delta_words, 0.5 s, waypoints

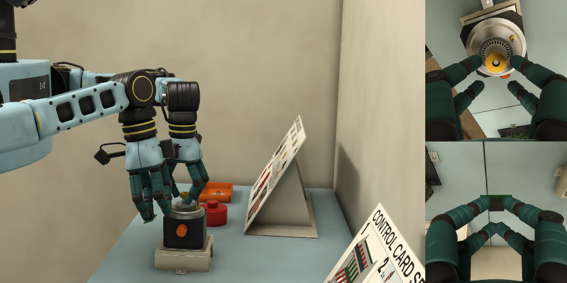R -98 312 970, 20 98 -3, 10 1 100, 12, tips 19 -13 130, 19 15 131, -19 5 130, -19 -5 130. L -64 350 1194, 0 100 0, 92 1 -39, 31, tips 19 24 131, 19 -24 131, -19 -24 131, -19 24 131. Base. Camera 513, 0 19 98, 100 -1 0

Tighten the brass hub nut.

R right 0 tipaway 0 close 12t500516493i496475487m500478486r500522486 L right 22 away 5 ccw 77t500500500i500499500m500500500r500500500 B500500500
